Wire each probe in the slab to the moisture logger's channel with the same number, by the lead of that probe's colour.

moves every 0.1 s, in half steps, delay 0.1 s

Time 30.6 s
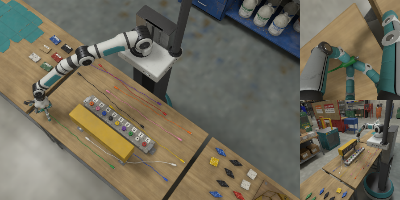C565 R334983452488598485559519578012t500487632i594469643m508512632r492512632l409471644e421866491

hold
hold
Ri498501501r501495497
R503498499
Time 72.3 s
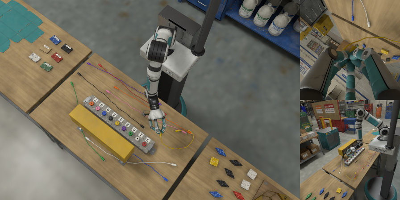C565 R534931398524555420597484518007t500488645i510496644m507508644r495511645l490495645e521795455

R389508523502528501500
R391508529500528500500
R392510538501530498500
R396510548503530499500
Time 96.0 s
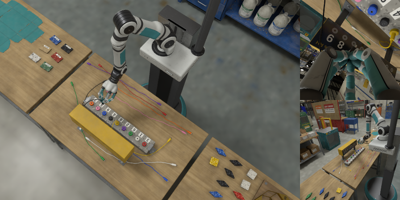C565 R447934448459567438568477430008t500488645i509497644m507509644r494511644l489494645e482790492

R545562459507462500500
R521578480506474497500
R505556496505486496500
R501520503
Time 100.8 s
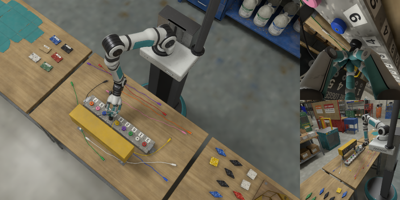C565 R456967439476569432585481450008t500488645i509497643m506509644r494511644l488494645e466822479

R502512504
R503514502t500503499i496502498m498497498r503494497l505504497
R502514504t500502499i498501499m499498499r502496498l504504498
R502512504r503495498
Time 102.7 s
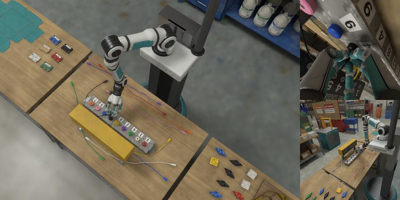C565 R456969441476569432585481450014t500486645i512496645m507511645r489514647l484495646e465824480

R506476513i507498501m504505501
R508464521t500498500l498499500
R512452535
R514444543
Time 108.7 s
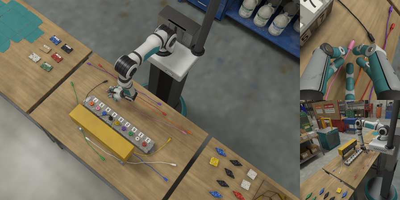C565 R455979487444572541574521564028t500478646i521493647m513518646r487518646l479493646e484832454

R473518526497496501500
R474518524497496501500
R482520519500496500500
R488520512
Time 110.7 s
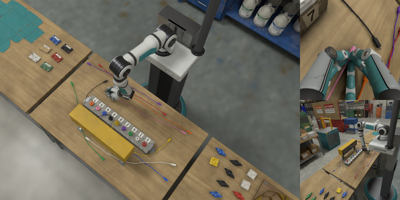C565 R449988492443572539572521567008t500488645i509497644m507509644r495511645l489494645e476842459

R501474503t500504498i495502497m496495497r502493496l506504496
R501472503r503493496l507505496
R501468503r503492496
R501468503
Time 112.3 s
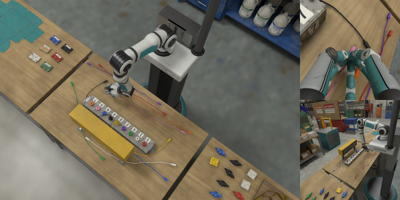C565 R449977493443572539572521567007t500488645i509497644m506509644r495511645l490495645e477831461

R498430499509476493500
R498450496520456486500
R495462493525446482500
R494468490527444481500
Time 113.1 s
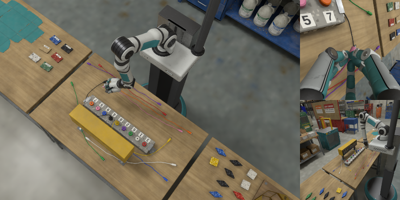C565 R447959488437575522523490597007t500488645i509497644m506509644r495511645l490495645e480810469

R492480486527442490500
R493480484527442493500
R495480485527444493500
R492480486528444496500
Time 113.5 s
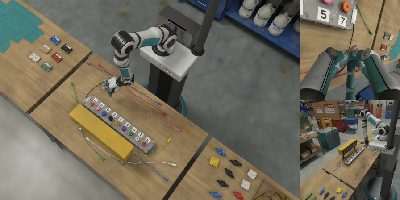C565 R445954484436576511480470593007t500488645i509497644m506509644r495511645l490495645e480805473

R492482486527442497500
R492482486529442498500
R492484486530442501500
R493484484528442503500
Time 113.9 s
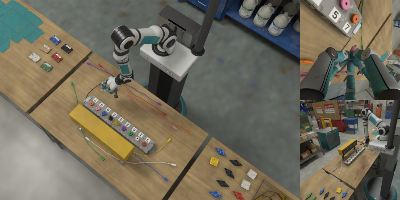C565 R444951481436577500444453569007t500488645i509497644m506509644r495511645l490495645e480801478

R492484486527442505500
R492484486527442505500
R492484486528444507500
R493484484527444509500
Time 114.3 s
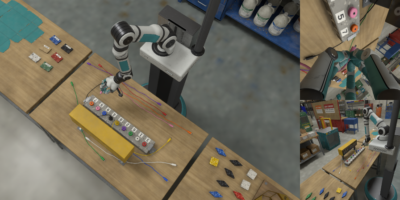C565 R442948477436576488424441528007t500488645i509497644m506509644r495511645l490495645e479798483

R493484484529444510500
R492484486528444512500
R490484485527444513500
R490486485526444515500
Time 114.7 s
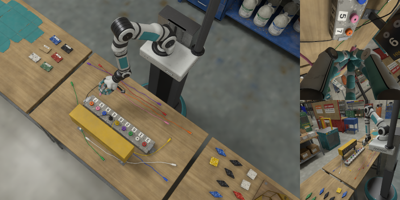C565 R440944473438575478427434483007t500488645i509497644m506509644r495511645l490495645e479796487

R491486483528444516500
R493486484528444519500
R491486483527444521500
R492486482525444521500
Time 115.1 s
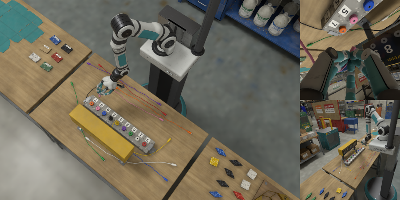C565 R438942469440573468450435443007t500488645i509497644m506509644r495511645l490495645e479794490

R491486481525446521500
R491488481525446524500
R489490480524446526500
R491494481524446526500
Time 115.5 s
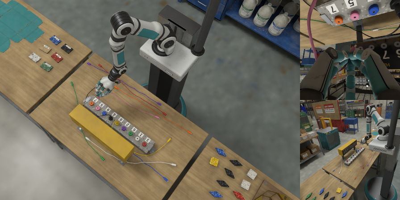C565 R436939464443571458489443419007t500488645i509497644m506509644r495511645l490495645e478793493

R491500481524448526500
R491508481524448526500
R492522486524446526500
R494534494524448526500
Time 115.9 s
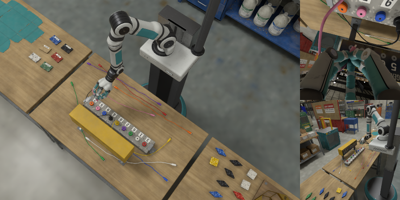C565 R434939459448569449532461414007t500488645i509497644m506509644r495511645l490495645e476795495

R498548499519458518500
R498560499515470511500
R498560499508484502500
R500550500
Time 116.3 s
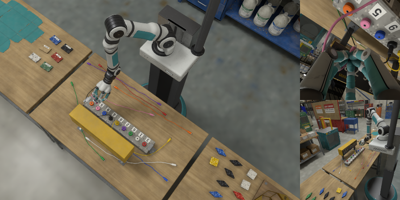C565 R433950457456570444562479424007t500488645i509497644m506509644r495511645l490495645e469804495

R500534500501500498500
R500520500
R502508501
hold
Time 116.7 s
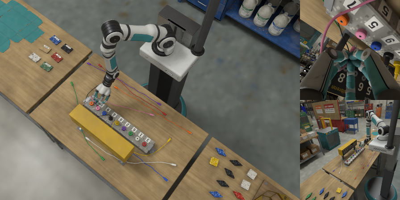C565 R432958457457572445563480425007t500488645i509497644m506509644r495511645l490495645e464812494

hold
hold
hold
R500508500
R500518500499500502500
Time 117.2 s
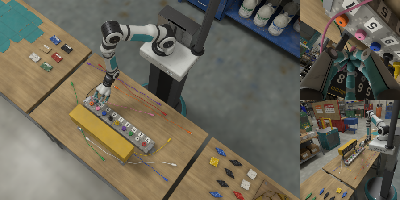C565 R432959457457572445563480425007t500488645i509497644m506509644r495511645l490495645e464812494

R500522500
R502520501
R502514501
R501512503
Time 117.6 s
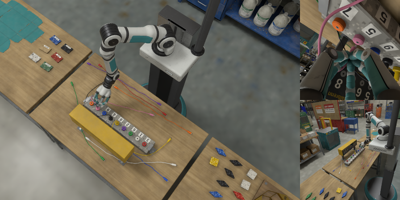C565 R432963457457571444564480425007t500488645i509497644m506509644r495511645l490495645e462816493

R501510503
R502508501
R503506502
R503506502
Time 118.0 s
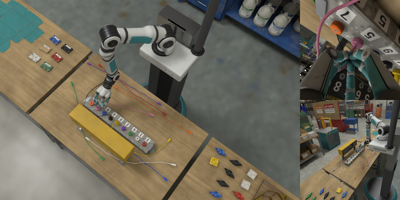C565 R432965457457571444564480425007t500488645i509497644m506509644r494511645l490495645e461819493

hold
hold
R503502502
hold
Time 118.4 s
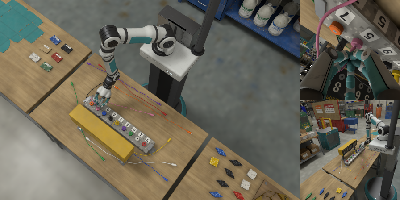C565 R432966457457571444564480425007t500488645i509497644m506509644r494511645l489495645e461820493

hold
hold
R503506502
R505510503
R505512503
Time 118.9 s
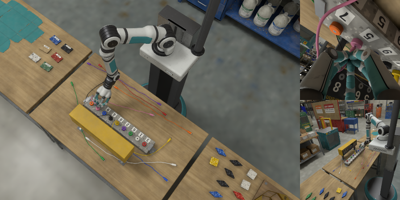C565 R432966457457571444564480425007t500488645i509497644m506509644r494511645l489495645e461820493

R503512502
R503514502m496495497r504492496l508504496
R503516502t500503498i497501498m498497498r503494497l506503497
R505518503t500503499
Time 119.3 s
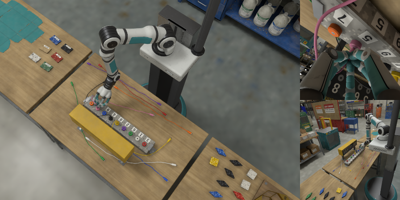C565 R433967457456570444564480425008t500489645i509497644m505509644r493512645l488495646e460822492

R505518503t500503499i496502498m498496498r505492496l509504496
R505512503i497501498m499497498r504493496l508503496
R506512506m499496498
R506512506i496501498r505492496
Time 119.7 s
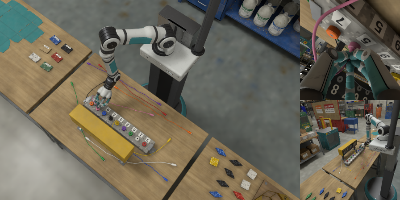C565 R433969457456570444564480426009t500489645i509497644m505509644r491513646l486495647e460823493

R506510506
R508510507
R508510507l510503495
Rm499496498
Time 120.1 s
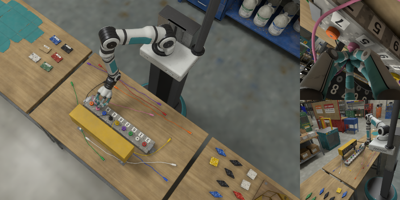C565 R434969458456570444564480426009t500489645i509497644m505509644r490513647l485496647e459823493

hold
hold
R504504505t500501499i498501499m500497499r507493495l510502495
R506498506t500497500i503499501m503502501r503497497l504500497
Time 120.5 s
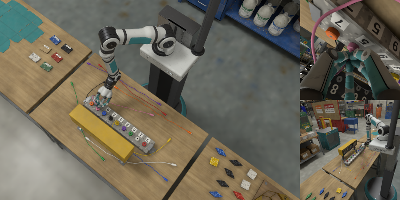C565 R434969458456570444564480426010t500489645i509497644m505509644r489513648l484496648e459823493

R506494506t500491501i509497502m507507502r499502499l497498499
R508488507t500490501i511496502m508508502r497504499l494498499
R511474513r496506501
R517460522
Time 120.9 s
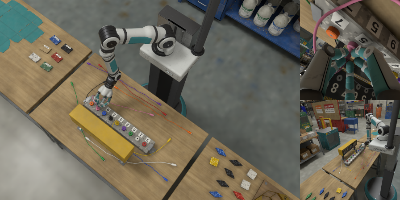C565 R435967459457571444564480425023t500480646i518494646m511515646r489515646l482494646e460822494

R523446532
R526444534
R519464523
hold
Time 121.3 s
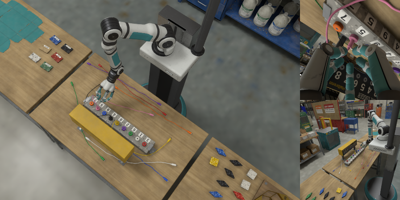C565 R439957465457571445563480425028t500478646i521493647m513518647r487518647l479493646e463812499

R502498501
hold
R502494504
R514466508501502498500
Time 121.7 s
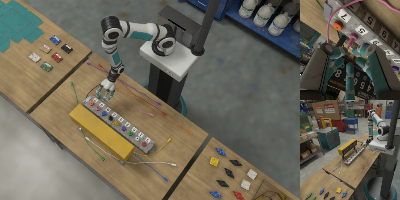C565 R440956466457571444564480425028t500478646i521493647m513518647r487518647l479493646e463810500

R531442511503506490500
R565452503507518472500
R593482492512530456500
R600504484514534448500
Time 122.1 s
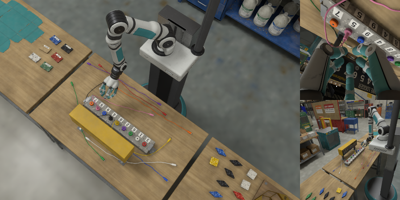C565 R449948467463579451553475419028t500478646i521493647m513518647r487518647l479493646e471799499

R590514485514534448500
R572516489514530453500
R559516491511526458500
R549514492509524461500
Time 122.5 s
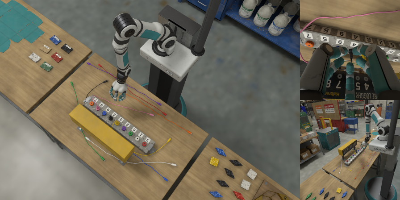C565 R468951464484593466522470407028t500478646i521493647m513518647r487518647l479493646e482792489

R542514495508520467500
R537512496507518472500
R535510495507518472500
R535510495507518472500
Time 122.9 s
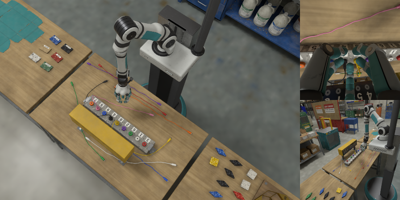C565 R477954462501596473502473404028t500478646i521493647m513518647r487518647l479493646e484792485

R535512495506518474500
R537512496506518474500
R539512497507518472500
R544514496509520466500
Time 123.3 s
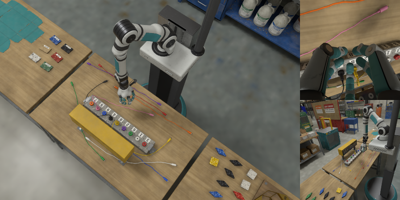C565 R485957461516596477484479403028t500478646i521493647m513518647r487518647l479493646e483795482

R551520493511524462500
R558524492514528457500
R571528490513532450500
R581538489513536447500
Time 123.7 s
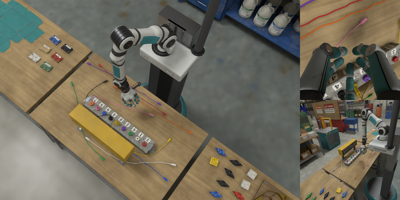C565 R496961459540590480463495407028t500478646i521493647m513518647r487518647l479493646e479802478

R588550489515536446500
R579558488513530454500
R554560490507518472500
R529550494502510489500
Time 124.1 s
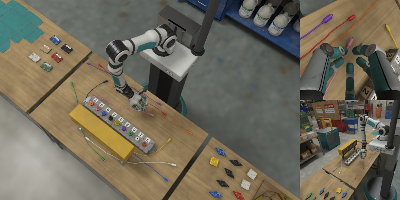C565 R514972456563574476446520419028t500478646i521493647m513518647r487518647l479493646e472821470

R514532499499504497500
R504516500
R502506501
hold
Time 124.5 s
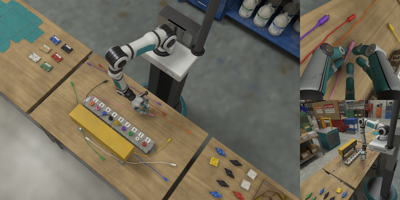C565 R517978455565572475444522420028t500478646i521493647m513518647r487518647l479493646e471831467

hold
R513506494500496500500
R524516486500492500500
R531520483497492501500
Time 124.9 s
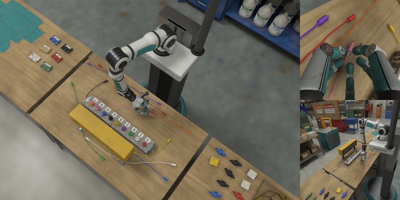C565 R518979454565572476446522419028t500478646i521493647m513518647r487518647l479493646e472832466

R528518484497494501500
R521518492500496500500
R514520496500498500500
R507518500
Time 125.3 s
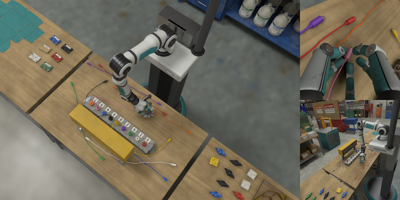C565 R524984451566572478449522417028t500478646i521493647m513518647r487518647l479493646e476837460

R503514502
R499508502
Rt500502500i498501500m499499500r500499500l500501501
R498504503t500505500i495502500m497496500r501496501l503502501
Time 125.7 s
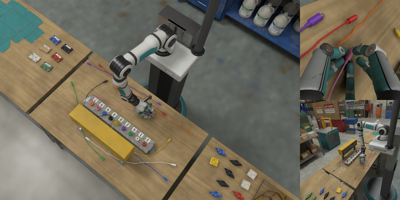C565 R524986451566572478449521417027t500478646i521493647m513518647r489517646l481493646e476840459

R496504502
R496504502t500505500i495502500m497496500r501496501l503502501
R498504503t500501500i498501499m499498499r499499500l500501500
Rt500503498i494502497m496495497r501496497l503503498
